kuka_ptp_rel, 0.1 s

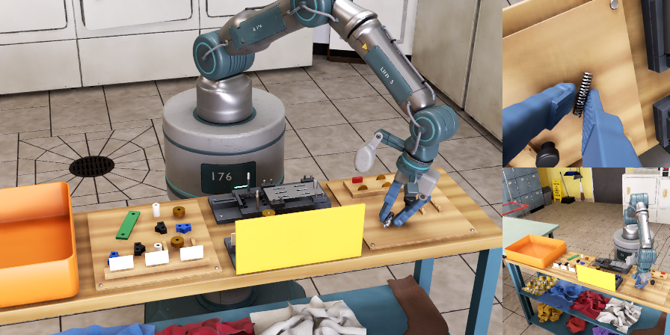R joints -35 52 73 -7 71 -111, 545 325 818, -16 -26 -95, -49 -82 30, 15. Torso joints 93. Base. Camera 1927 -116 1725, -87 9 -48, 10 99 0

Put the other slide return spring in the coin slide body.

PTP_REL {A1 0.03, A2 -1.67, A3 3.39, A4 -1.46, A5 -2.54, A6 -3.66}
